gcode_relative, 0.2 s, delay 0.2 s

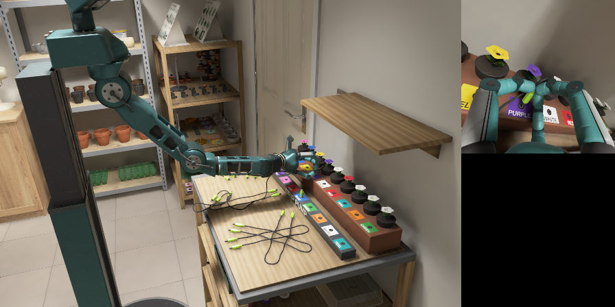R 783 -27 134, 96 -21 -18, -20 -98 9, 3, tips 0 -15 137, 3 2 137, -10 6 135. Base. Camera 126 -1185 808, 23 87 -43, 96 -28 -5

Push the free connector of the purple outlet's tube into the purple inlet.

G91 G1 X0.3 Y-0.9 Z-4.2 A-0.1 B0.0 C-0.1 S0.0
